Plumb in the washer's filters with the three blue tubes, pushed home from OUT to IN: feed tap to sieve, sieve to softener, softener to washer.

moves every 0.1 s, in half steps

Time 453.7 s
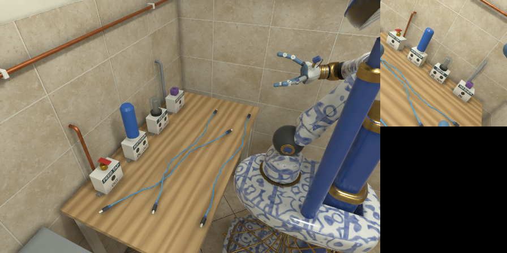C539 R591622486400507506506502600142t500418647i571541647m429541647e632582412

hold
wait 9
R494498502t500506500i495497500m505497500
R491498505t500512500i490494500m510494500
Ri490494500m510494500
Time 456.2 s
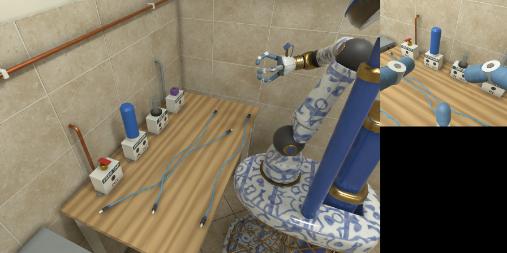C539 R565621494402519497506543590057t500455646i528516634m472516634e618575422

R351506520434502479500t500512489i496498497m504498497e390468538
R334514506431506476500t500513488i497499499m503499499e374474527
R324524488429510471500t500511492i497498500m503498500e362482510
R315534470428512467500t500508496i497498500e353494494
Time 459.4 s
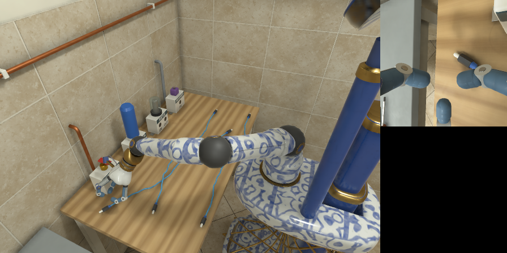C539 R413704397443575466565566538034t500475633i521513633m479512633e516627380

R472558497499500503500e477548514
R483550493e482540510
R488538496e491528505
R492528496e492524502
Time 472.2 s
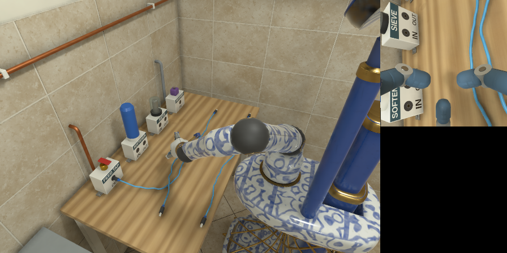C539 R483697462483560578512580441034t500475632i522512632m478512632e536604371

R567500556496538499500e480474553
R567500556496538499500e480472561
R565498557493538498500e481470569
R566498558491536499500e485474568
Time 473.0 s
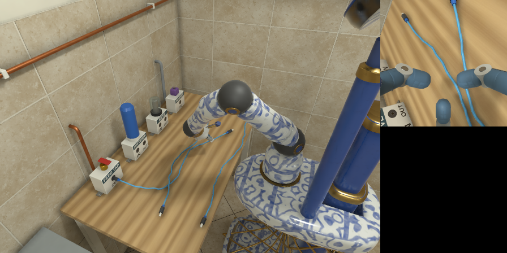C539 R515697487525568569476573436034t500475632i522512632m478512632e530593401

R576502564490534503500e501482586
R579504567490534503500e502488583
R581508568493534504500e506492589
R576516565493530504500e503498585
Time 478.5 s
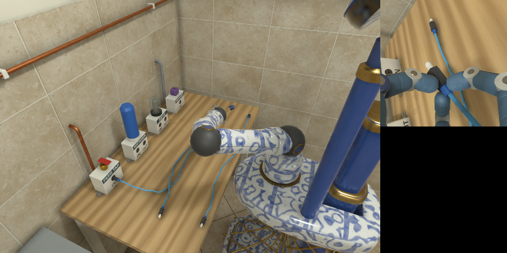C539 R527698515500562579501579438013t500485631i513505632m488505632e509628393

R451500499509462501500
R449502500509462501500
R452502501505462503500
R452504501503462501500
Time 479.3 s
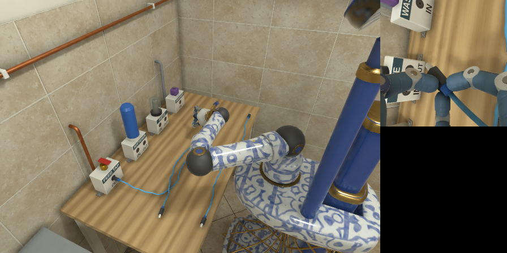C539 R503699515455558568532582452013t500485632i514505632m488505632e505654395

R449504504501462502500
R447506505501462502500m505500498e490514547
R442508504498462501500e490514552
R441510505498462501500e492512551
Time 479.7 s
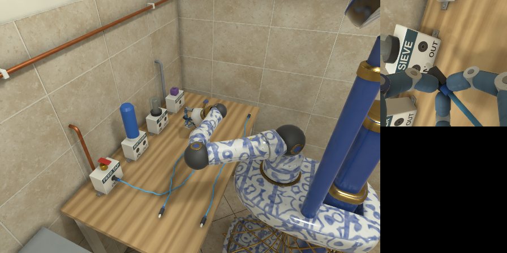C539 R489700516437558552545582464012t500485632i513505632m488506632e503657405

R435512507499462503500e494516552
R433516507499464503500m504499497e496512552
R437530508498472501500e498512545
R444536510500482500500e500516532
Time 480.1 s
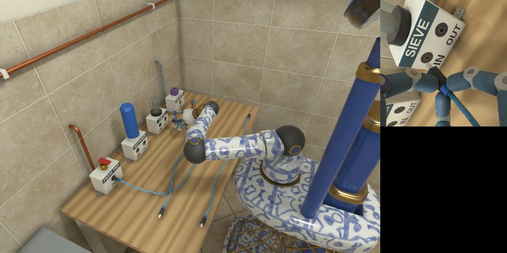C539 R474705517427558535552582475012t500485632i513505632m488506632e502660415

R452532507501492502500e501514516
R461524504e501510504
R472516503m504499498e501510497
R482512502
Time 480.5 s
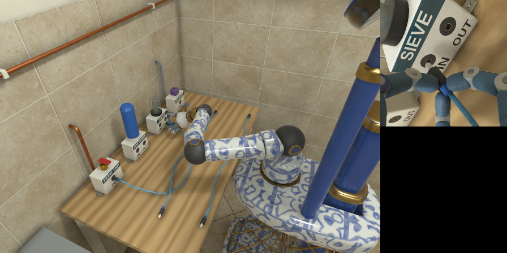C539 R466710518425557534552582476012t500485632i513505632m488506632e502663417

R489506499500500500500
Ri495497496
hold
hold
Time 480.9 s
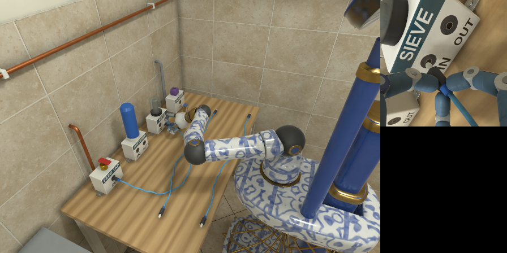C539 R465711517426557534552582476012t500485632i513505632m488506632e502664416

R491500505494498487500t500501499
R484502508490496476500
R489500506492496484500
hold
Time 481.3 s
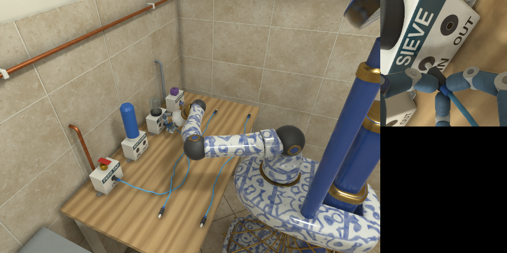C539 R463711518432567529562574473012t500485631i513504632m488506632e502660420

R500498500499500498500
hold
hold
R496502499
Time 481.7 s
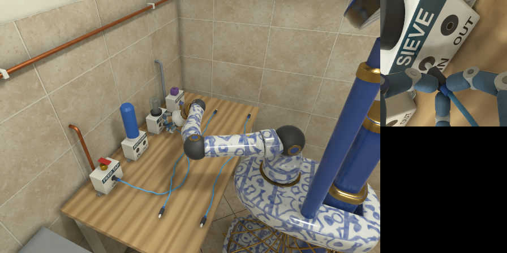C539 R463711518432568529562574473012t500485631i513504632m488506632e502660420

R491506499e501508496
R491508497e501512497
R491508499
R492504501
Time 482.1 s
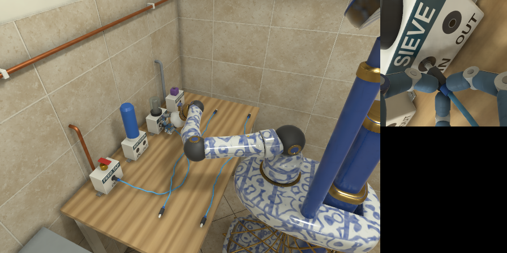C539 R461713518432568529562574473012t500485631i513505632m488506632e502662419

R492498502
R493496504
R493498504
R495498504i495497496
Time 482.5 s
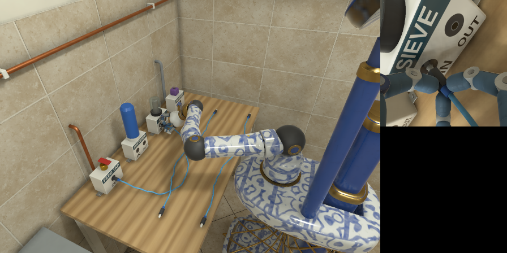C539 R460713519432568529562574473012t500485631i513505631m488507632e502661420

Rm504498498
hold
hold
R496502501t500503499i490494493m508494494
R494504500t500508496i485491487m514490488
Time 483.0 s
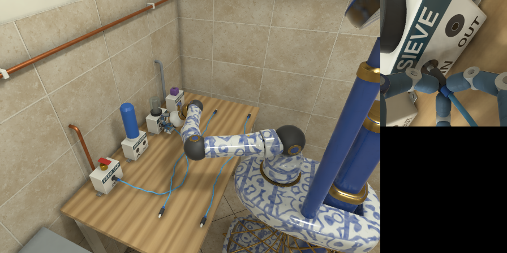C539 R460713519432568529562574473012t500485631i513505631m488507632e502661420

R488502502t500510494i482490484m517489485
R483502506
R479502507t500509495
R475502506t500507497
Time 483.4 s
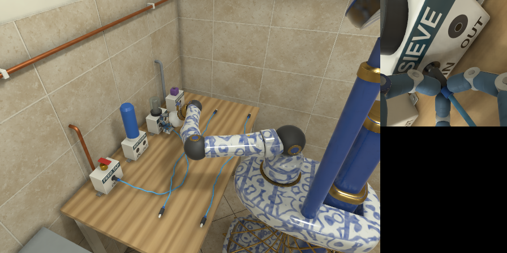C539 R459713519432568529562574473011t500488628i513506631m487506632e502661420

R471502507t500508496i483491487m519490485e501506508
R468502511e501506508
R466502511e501502508
hold
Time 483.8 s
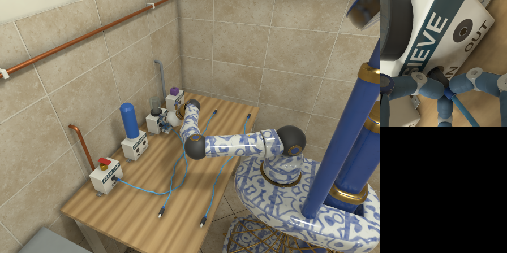C539 R457712520433568529562573473010t500492626i514508631m488510631e502661421

R480504504t500503499
R490504503
R500504500
R506504498
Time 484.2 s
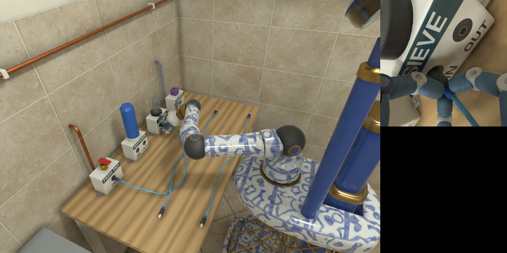C539 R458713520432568529562574473010t500491626i514507631m488508632e502661421

R503502497t500505498i482491486
Rm518490484
hold
hold
R506500498t500502500i490496493m510495493
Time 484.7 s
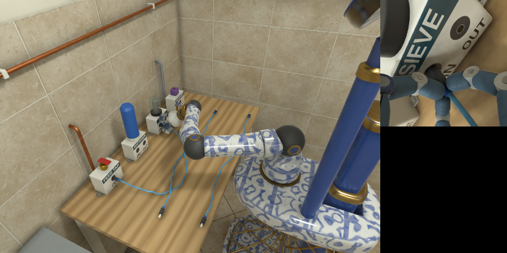C539 R458713519432568529562574473007t500492625i513504632m488505632e502661421

R511498496t500499500i499500500m501500500e501506496
R516492492i501501500m499501500e500502494
R522484491t500498500i503502500m497502500e499492490
R529470486500506500500t500497501i503502500m496503500e499486477
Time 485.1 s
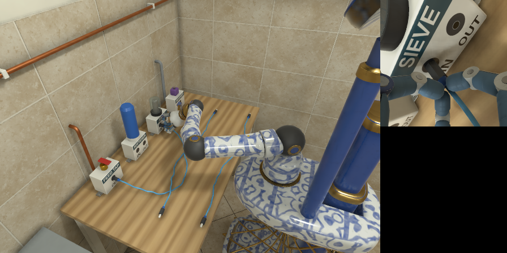C539 R461711518432567529562574473008t500491626i514505632m488505632e502661419

R539460483500514500500t500488504i507506500m491506500e500478466
R544452486498524501500t500487505i507506501m491506500e501472458
R546450491495532504500t500489505i506506501e502468455
R543462503494534506500t500494504m496503501e502470468
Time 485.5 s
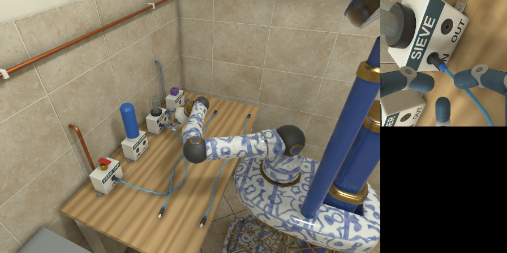C539 R471701515437567539555574462029t500479630i520510632m480511632e502655410

R540478512492534509500t500497502e502478480
R537488517491534511500t500498501
R533492517492534513500
R529496518492534515500
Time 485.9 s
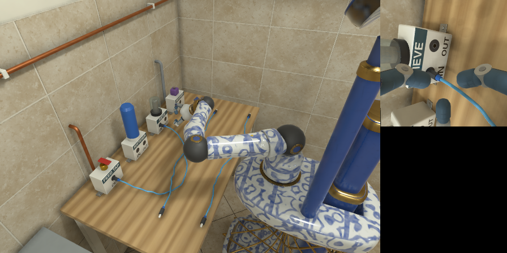C539 R479698519443564551536576445034t500475633i522512633m478512633e502650407

R526496517492534515500e503488489
R526498517492534515500e503490489
R524498515492532515500e502488493
R524500515492532515500e501488491
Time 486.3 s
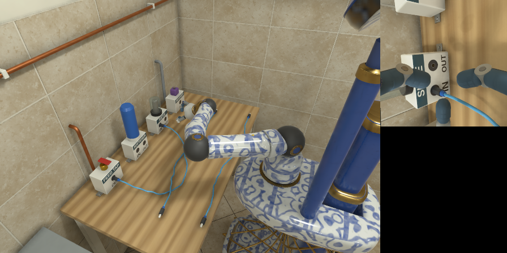C539 R486697522449561561511575435034t500475633i522512633m478512633e503647405

R522500516493534517500
R522500516495534516500
R525500517497534516500
R525500517497532516500
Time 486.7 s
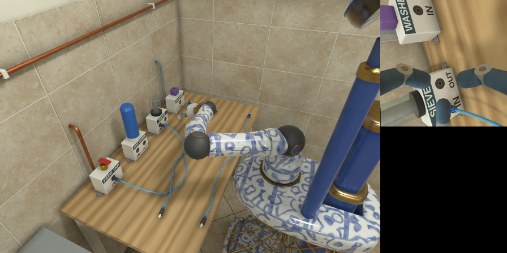C539 R491697526458558570484572432034t500475633i522512633m478512633e503643404

R525500517497534516500e503488501
R528500520496536514500e502486499
R528500522497534511500e502480506
R536498526498536507500
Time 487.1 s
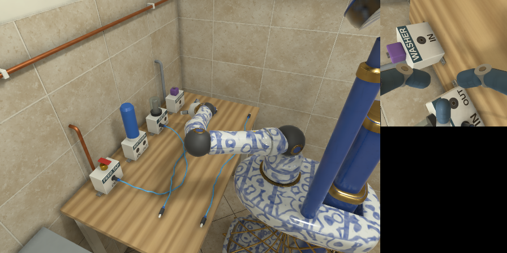C539 R497697531471555578459567438034t500475633i522512633m478512633e504640405

R544498532498536501500
R551500540496530489500
R556500543493524477500e522406575
R555498541490514470500e541384594
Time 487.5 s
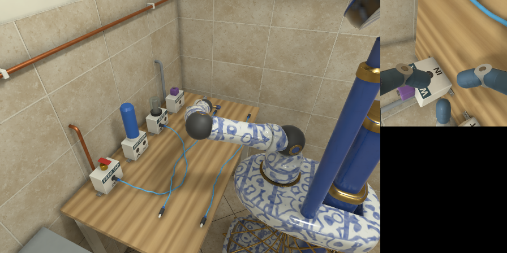C539 R509698539494559581451569446034t500475633i522512633m478512633e506626416

R555500539486506465500
R553500539482504466500
R550496543482502470500
R556498549479506475500
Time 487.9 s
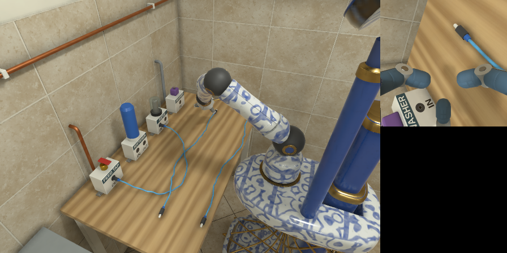C539 R521698548513567573467572439034t500475633i522512633m478512633e525601443

R560516550476512478500
R552538542481518487500
R537554534487520494500
R521556525493516498500
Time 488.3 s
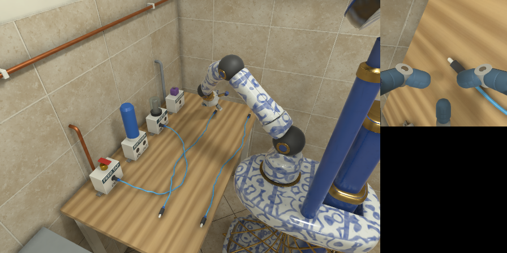C539 R532705557529574561468567433034t500475633i522512633m478512633e536603464

R514552517498512501500
R508540510
R502528508
R503514503
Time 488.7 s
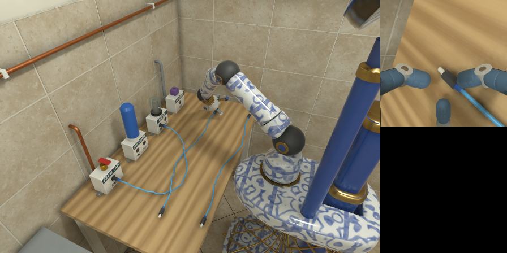C539 R534715560532575558464566435034t500475633i522512633m478512633e534610469

hold
hold
R500500500
R498502501
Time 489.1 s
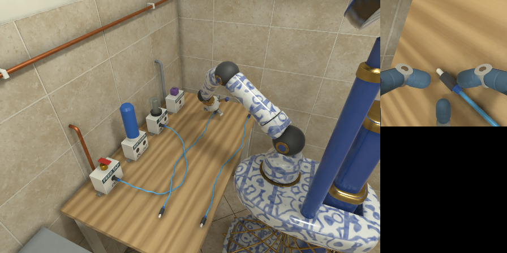C539 R534715560532575558464566435034t500475633i522512633m478512633e533610469

R494512506498498501500
R490524509498496501500
R492534509500496500500
R493536504500496500500
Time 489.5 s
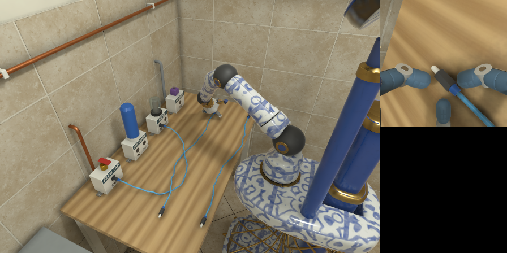C539 R532721561530575558466566433034t500475633i522512633m478512633e532614471

R497528503
R501520502
R502514499
Ri500504501
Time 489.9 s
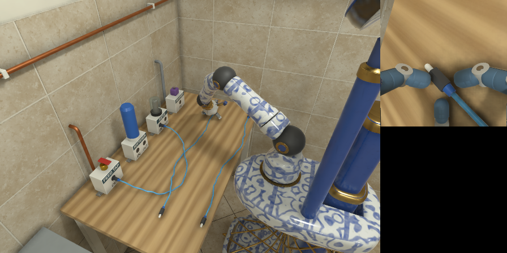C539 R532723561530576558466566433032t500475633i521509631m478510632e531617472

Ri500505502m501503500
Rm501504500
Rt500503500i498504502m504502500
Rt500505500i496502501m505500500
Rt500505500i496501501
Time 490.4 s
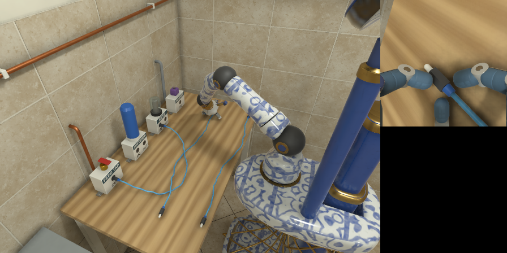C539 R532723561530576558466565432028t500479633i520508632m480509632e532617472

Rt500504500i496501501m505500501
Rt500503500i496501501m505500501
Rt500503500i495501501m505500501
Rt500503500i495501501m505500500
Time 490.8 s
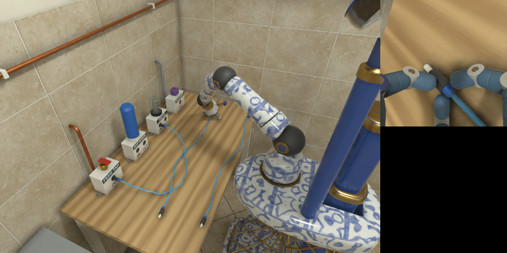C539 R532724561530576558466565432020t500483633i517506632m484507633e532617472

Rt500504500i495501501m505499500
Rt500504500i495501501m505499500
Rt500502500i495501501m505499500
Rt500499500i494501500m501502500
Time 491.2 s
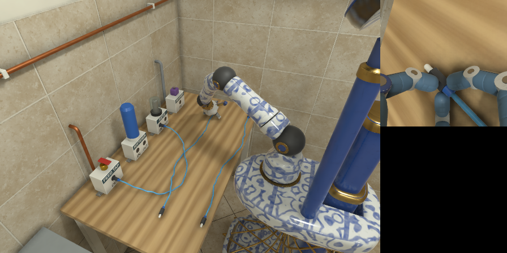C539 R532724561530575558466566433014t500485633i514505633m487506633e531617472

Rt500500499i498502499m502501499
Rt500503498i495501497m505500497
Rt500504498i495500497m507499497
R501506502t500504498i494500497m507498496
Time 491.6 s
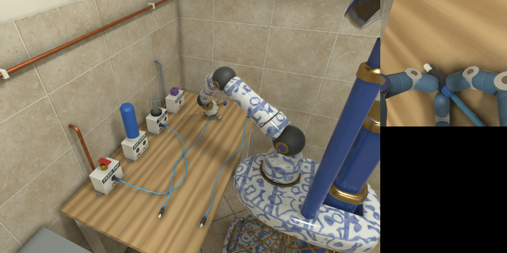C539 R532724561530575558466566433013t500485632i513504632m487506633e531617472

R501494502
R503476501502498499500t500503499
R503454501504492499500i494498496
R502440499506484498500t500501500
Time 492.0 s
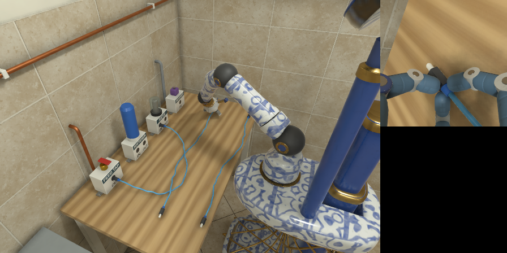C539 R532717562527574561469567432011t500487631i513506632m488506633e532613470

R501436497508476498500i494497496
R499434496510470497500
R491444490511468496500
R483464480510468497500t500500501i496498497m505499497
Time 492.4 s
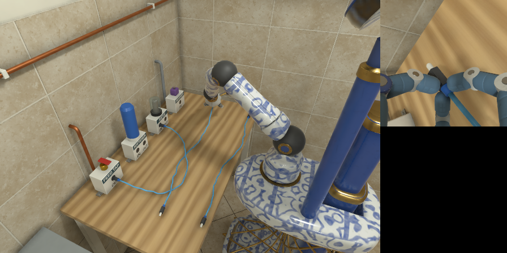C539 R531704561513569571486572432011t500487631i513506632m488506633e529605459

R474478471507468496500i495498497e375596377
R463476470510468497500
R455476473515466499500i495497496m506498497
R460486473513466502500t500502498i495499497m505498497
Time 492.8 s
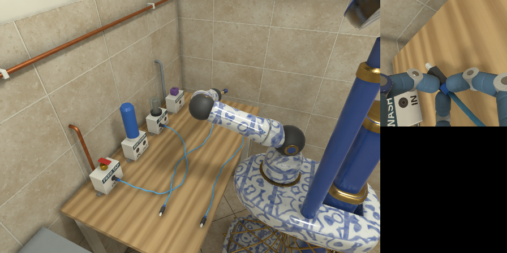C539 R523699554495564577504577436010t500486632i512505632m489506632e508625435

R460494473511466503500e470576453
R462498473509464501500
R463500472509464501500
R463500472507464502500t500501500
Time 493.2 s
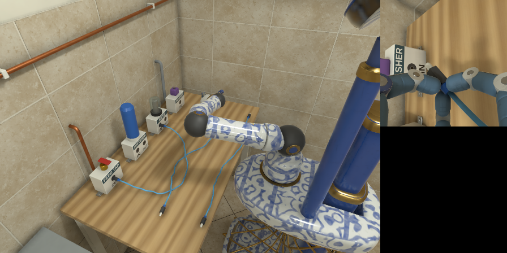C539 R513698548474558577519581445009t500487630i512505632m489505632e503638427

R461500471505464503500
R463502472501464502500i494499497e499504504
R463504472500464500500e502498512
R463504472500464500500e502500514
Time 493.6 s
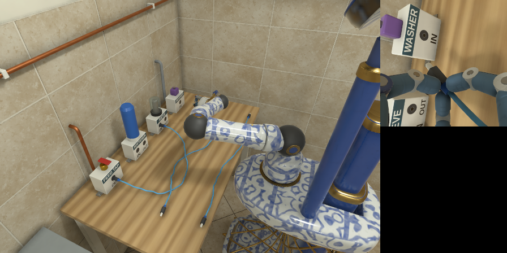C539 R504699541453557568533582454009t500487631i512505632m489505632e503641426

R459504471498464501500e500508513
R457504472498464501500
R455508473500464500500
R451510472500464500500
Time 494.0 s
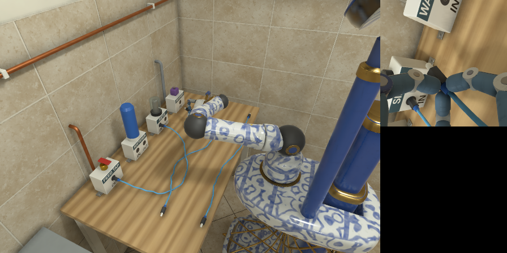C539 R493700534437557552545582464009t500487631i512505632m489505632e503642429

R446512476498464501500
R443518479498466501500t500500501e501520521
R444526491501474502500i494499496e501530523
R448532500501480502500e502524520
